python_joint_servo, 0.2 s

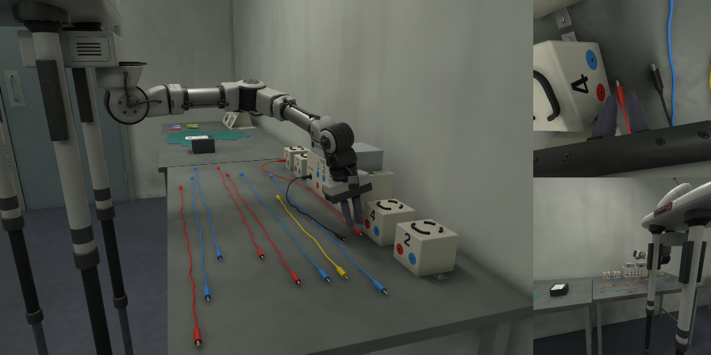R joints -13 92 104 86 -81 -68 13, 789 -294 857, 23 -8 -97, -97 -3 -23, 17. Torso joints 670. Base. Camera 349 -1072 1239, 25 93 -29, 97 -26 -1
arm.servo_j([-0.223, 1.612, 1.813, 1.502, -1.416, -1.194, 0.223])
arm.gripper.move(0.017)
torso.move(0.670)
base.move(0.000, 0.000, 0.000)

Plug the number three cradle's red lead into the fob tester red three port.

arm.servo_j([-0.296, 1.598, 1.771, 1.569, -1.419, -1.160, 0.118])
